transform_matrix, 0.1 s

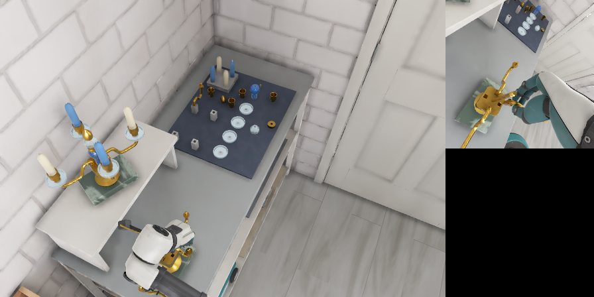R 602 -263 195, -2 15 -99, 8 -99 -15, 5, tips 15 37 124, 24 58 125, 6 57 125, -10 43 56, -22 42 51. Base. Camera 258 13 1272, 31 -49 -82, -85 -52 -1
matrix: 0.997 0.078 -0.023 0.602 0.080 -0.985 0.152 -0.263 -0.011 -0.154 -0.988 0.195; gripper: 0.005; thumb: 0.015 0.037 0.124; index: 0.024 0.058 0.125; middle: 0.006 0.057 0.125; ring: -0.010 0.043 0.056; little: -0.022 0.042 0.051
base: 0.000 0.000 0.000

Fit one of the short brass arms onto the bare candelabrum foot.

matrix: 0.997 0.070 -0.018 0.605 0.072 -0.987 0.146 -0.259 -0.008 -0.147 -0.989 0.181; gripper: 0.000; thumb: 0.016 0.055 0.117; index: 0.021 0.048 0.122; middle: 0.005 0.047 0.120; ring: -0.010 0.044 0.055; little: -0.021 0.042 0.051
